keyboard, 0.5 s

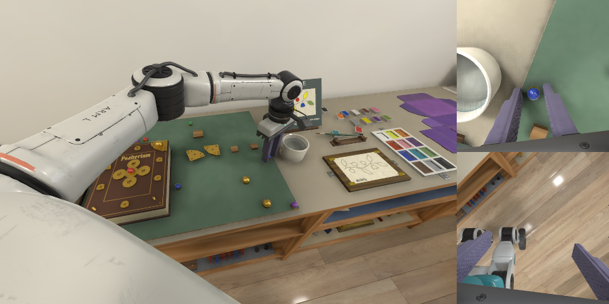R 385 187 -7, 0 100 0, 80 0 -60, 128. L 147 458 424, 0 100 1, -75 1 -66, 33. Base. Head 27 46. Camera 482, 0 72 69, 100 0 0

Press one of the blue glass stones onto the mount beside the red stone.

L> f1 x33
